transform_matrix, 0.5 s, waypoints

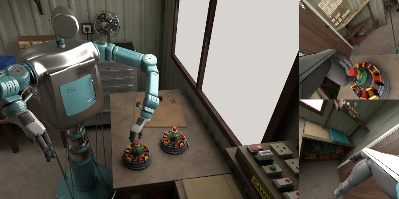R 451 -375 437, 0 0 -100, 100 0 0, 96, tips 15 -12 123, 21 106 124, 4 106 125. L 467 84 150, 0 0 -100, -8 100 0, 31, tips 15 -24 125, 23 -70 125, 6 -70 125. Base. Camera 1038 -567 960, -51 67 -54, 79 62 2
right matrix: -0.001 1.000 0.000 0.451 1.000 0.001 0.001 -0.375 0.001 0.000 -1.000 0.437; gripper: 0.096; thumb: 0.015 -0.012 0.123; index: 0.021 0.106 0.124; middle: 0.004 0.106 0.125
left matrix: -0.997 -0.080 -0.005 0.467 -0.080 0.997 0.001 0.084 0.005 0.002 -1.000 0.150; gripper: 0.031; thumb: 0.015 -0.024 0.125; index: 0.023 -0.070 0.125; middle: 0.006 -0.070 0.125
base: 0.000 0.000 0.000

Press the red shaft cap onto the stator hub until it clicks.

right matrix: -0.001 1.000 0.001 0.451 1.000 0.001 0.001 -0.375 0.001 0.001 -1.000 0.437
left matrix: -0.996 -0.088 0.003 0.468 -0.088 0.996 -0.003 0.084 -0.003 -0.003 -1.000 0.145; gripper: 0.020; thumb: 0.015 -0.030 0.125; index: 0.023 -0.065 0.125; middle: 0.006 -0.065 0.125
